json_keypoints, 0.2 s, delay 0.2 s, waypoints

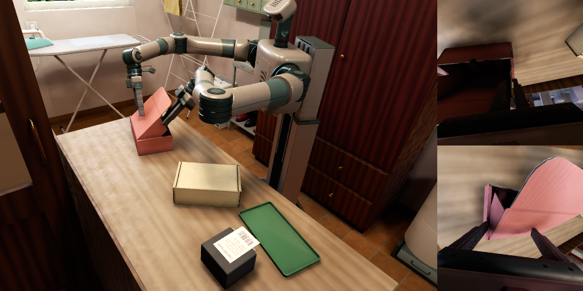R 701 -14 118, -6 42 -91, -13 90 42, 121. L 596 138 150, 67 10 -73, -19 98 -4, 18. Base. Camera 634 1255 767, -21 -81 -55, -98 21 6
{"right": {"points": [708.6, -64.4, 227.1, 710.4, -77.5, 88.6, 692.2, 48.8, 148.0]}, "left": {"points": [515.1, 126.4, 238.2, 592.2, 156.5, 149.3, 599.4, 119.6, 151.0]}, "base": [0.0, 0.0, 0.000]}

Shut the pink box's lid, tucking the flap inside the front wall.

{"right": {"points": [703.7, -40.9, 209.5, 709.1, -75.6, 74.7, 688.4, 59.0, 113.6]}, "left": {"points": [457.7, 84.6, 294.3, 497.9, 112.4, 182.7, 504.4, 71.2, 182.6]}}
